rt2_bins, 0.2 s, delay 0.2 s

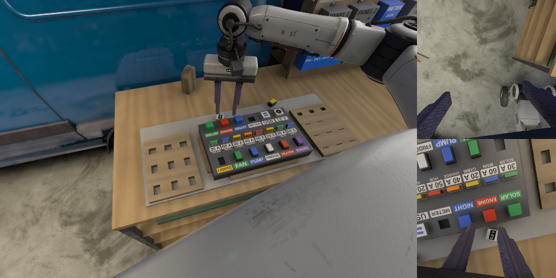R 482 -281 90, -2 0 -100, 56 83 -1, 40. L 349 400 276, 0 0 -100, 20 -98 0, 128. Base. Head -28 53. Camera 135 -34 505, 53 -28 -80, -47 -88 0

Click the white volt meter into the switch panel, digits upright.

0 131 128 121 130 128 127 175 128 128 128 128 128 128 0 128 128 128 128 128
